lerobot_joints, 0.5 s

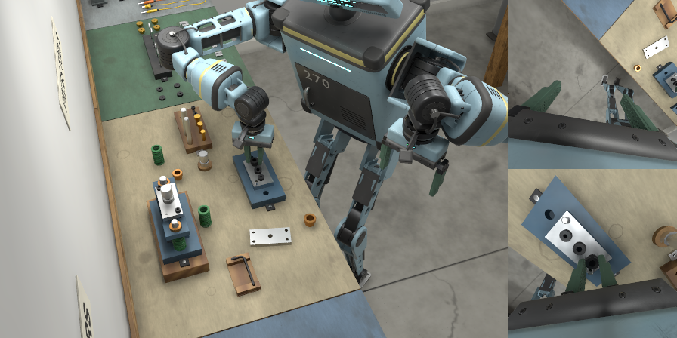R joints 109 27 -97 121 -95 84 -116, 364 -73 942, 0 0 -100, 50 -87 0, 23. L joints 145 72 -93 109 112 -115 42, 376 398 1204, 0 0 -100, 0 -100 0, 110. Torso joints 458. Base. Camera 1162 718 2060, -49 -49 -72, -68 74 -4
{"right_j1.pos": 108.9, "right_j2.pos": 27.4, "right_j3.pos": -97.5, "right_j4.pos": 121.1, "right_j5.pos": -95.3, "right_j6.pos": 83.9, "right_j7.pos": -115.6, "right_grip.pos": 21, "left_j1.pos": 145.4, "left_j2.pos": 71.9, "left_j3.pos": -92.6, "left_j4.pos": 108.9, "left_j5.pos": 112.0, "left_j6.pos": -115.2, "left_j7.pos": 41.8, "left_grip.pos": 100, "t1.pos": 458.4, "forward.pos": 0.0, "left.pos": 0.0, "turn_left.pos": 0.0}

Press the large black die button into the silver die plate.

{"right_j1.pos": 108.7, "right_j2.pos": 27.4, "right_j3.pos": -96.1, "right_j4.pos": 121.5, "right_j5.pos": -95.2, "right_j6.pos": 85.4, "right_j7.pos": -72.1, "right_grip.pos": 0, "left_j1.pos": 145.7, "left_j2.pos": 71.9, "left_j3.pos": -92.5, "left_j4.pos": 108.8, "left_j5.pos": 112.1, "left_j6.pos": -115.4, "left_j7.pos": 41.8, "left_grip.pos": 100, "t1.pos": 457.2, "forward.pos": -0.1, "left.pos": -0.1, "turn_left.pos": 0.0}
